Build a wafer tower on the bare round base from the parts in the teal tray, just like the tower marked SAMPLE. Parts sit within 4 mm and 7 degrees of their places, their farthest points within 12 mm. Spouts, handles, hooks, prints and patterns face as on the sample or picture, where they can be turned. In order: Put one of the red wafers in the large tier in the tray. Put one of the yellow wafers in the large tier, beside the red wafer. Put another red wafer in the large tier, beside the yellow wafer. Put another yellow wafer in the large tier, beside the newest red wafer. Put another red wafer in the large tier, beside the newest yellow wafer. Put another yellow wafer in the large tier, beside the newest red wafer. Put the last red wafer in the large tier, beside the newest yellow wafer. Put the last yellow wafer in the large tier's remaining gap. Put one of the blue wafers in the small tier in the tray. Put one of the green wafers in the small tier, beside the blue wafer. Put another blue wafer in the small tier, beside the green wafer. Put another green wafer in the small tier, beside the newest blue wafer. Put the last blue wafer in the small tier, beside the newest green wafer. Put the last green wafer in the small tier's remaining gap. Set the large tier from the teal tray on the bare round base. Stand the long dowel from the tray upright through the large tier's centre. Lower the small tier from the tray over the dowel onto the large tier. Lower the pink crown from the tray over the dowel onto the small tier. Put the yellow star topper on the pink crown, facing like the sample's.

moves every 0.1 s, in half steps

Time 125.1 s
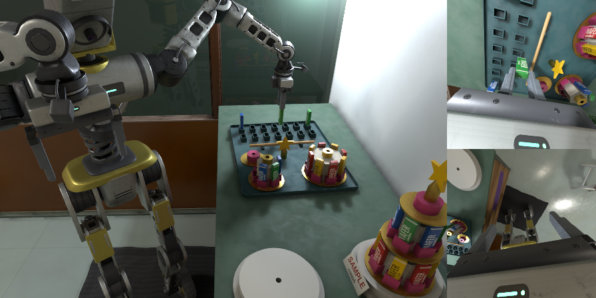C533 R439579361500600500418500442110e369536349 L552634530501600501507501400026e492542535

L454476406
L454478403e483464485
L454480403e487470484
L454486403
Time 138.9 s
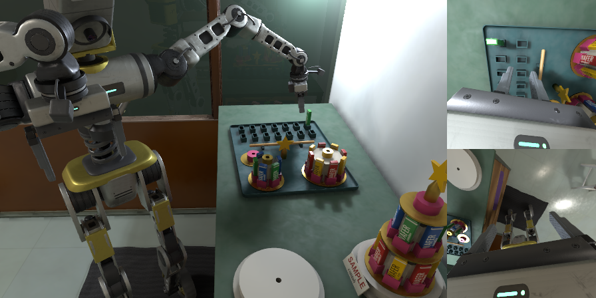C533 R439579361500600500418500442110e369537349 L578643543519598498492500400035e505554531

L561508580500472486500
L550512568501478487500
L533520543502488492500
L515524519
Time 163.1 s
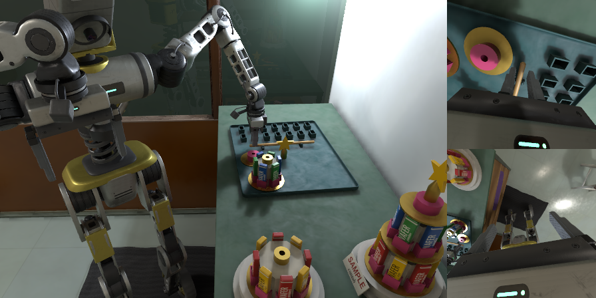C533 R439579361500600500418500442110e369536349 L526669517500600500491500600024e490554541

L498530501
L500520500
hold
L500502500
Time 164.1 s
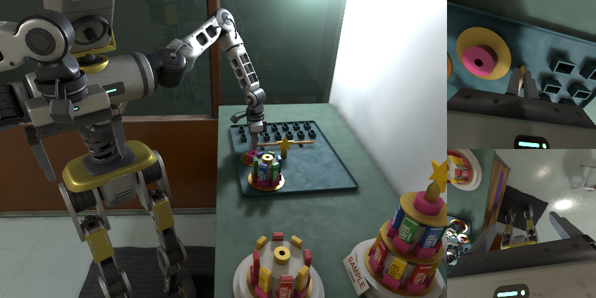C533 R439579361500600500418500442110e369536349 L526672518500600500492500600010e494557540

L500490500
L500472500e477486508
L501444497499496503500e463478513
L497414492499492510500e453466512
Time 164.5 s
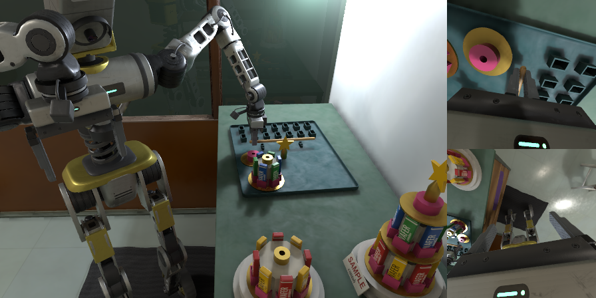C533 R439579361500600500418500442110e369537349 L526666517499600500491500600010e489554542

L496400479497488517500e460464505
L494402458497484524500e480476499
L494410437494480528500e504492495
L494422420493478529500
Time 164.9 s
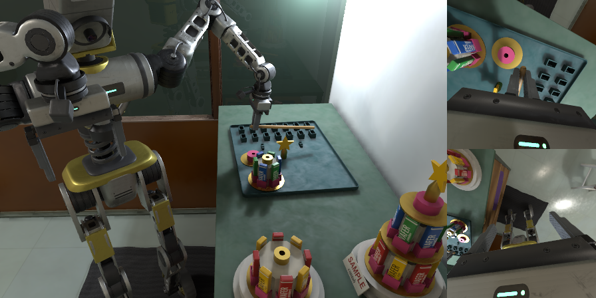C533 R439579361500600500418500442110e369536349 L525644509484599496479500598010e484548542

L496430411493478529500
L497434406491478530500
L498434403488478529500
L498434403487478528500
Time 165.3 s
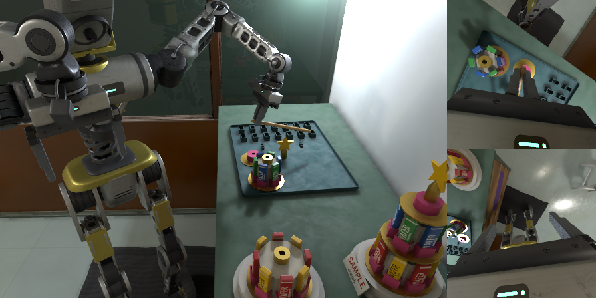C533 R439579361500600500418500442110e369536349 L524629488464592486463500593010e492550539

L497436401489478527500
L497436401487478528500
L498438400485478527500
L500440399482478524500
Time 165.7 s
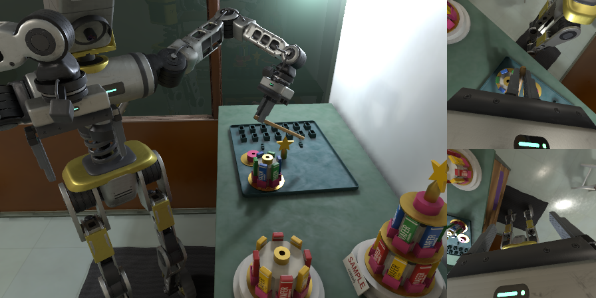C533 R439579361500600500418500442110e369536349 L524614467450581470448499586010e502556534

L502440398484478523500
L500440396482478524500
L500442396481478522500
L503442397480478521500
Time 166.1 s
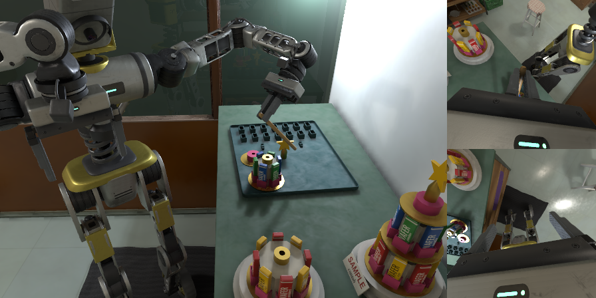C533 R439579361500600500418500442110e369536349 L524601444443567452435500576010e511564528

L503442397478478522500
L503442397477478520500
L505442396479478519500
L505442396476478518500
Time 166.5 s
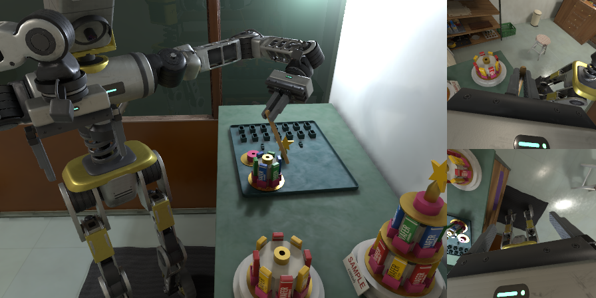C533 R439579361500600500418500442110e369536349 L525588421443548433424499565010e519572519

L505448393475476517500
L505454393475476517500
L506462390474478515500
L508470386475478512500
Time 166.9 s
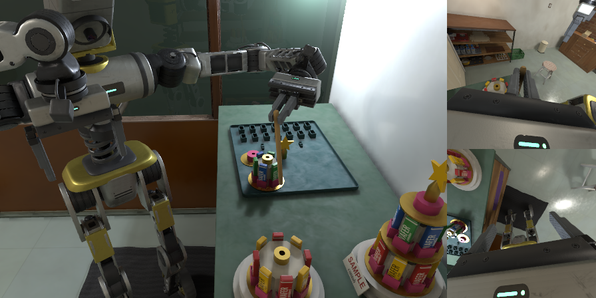C533 R439579361500600500418500442110e369536349 L526578397451527417414500551010e526580507

L508480386475476512500
L508488386475476512500e515534430
L508496393475480509500e512532427
L508500403480484506500e506534426
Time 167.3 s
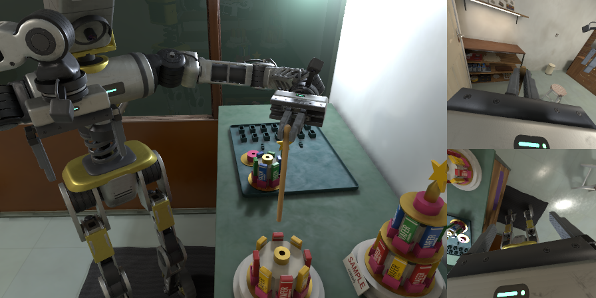C533 R439579361500600500418500442110e369537349 L527574372463506407407499537010e529589491

L505512429488488503500
L503524462
L503528486
L501520497
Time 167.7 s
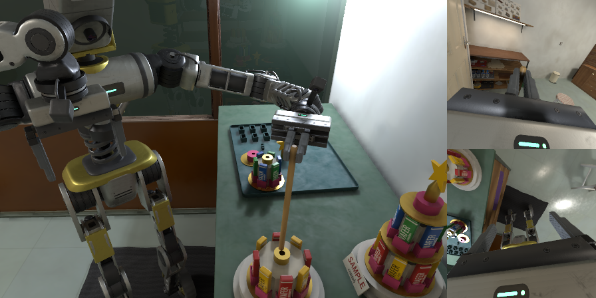C533 R439579361500600500418500442110e369536349 L528578362468500405405499532010e529594482

L500510500
hold
hold
L501502502
hold
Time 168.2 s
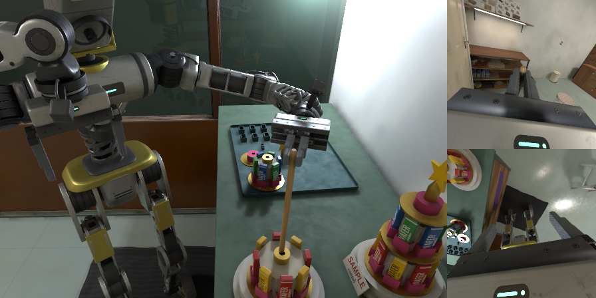C533 R439579361500600500418500442110e369537349 L528579362468500405405500532010e529594482

L503502501
hold
L500504500
L500508500
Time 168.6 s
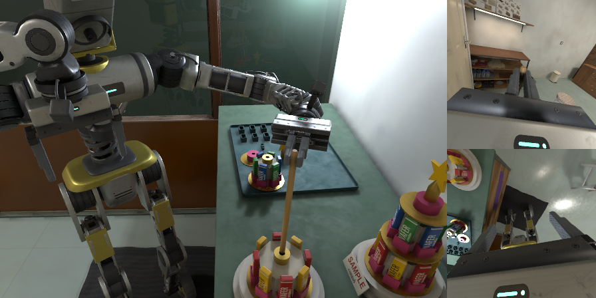C533 R439579361500600500418500442110e369537349 L528579362468500405405500532010e529595482

L500512500
L500514500
L500512500
L500508500
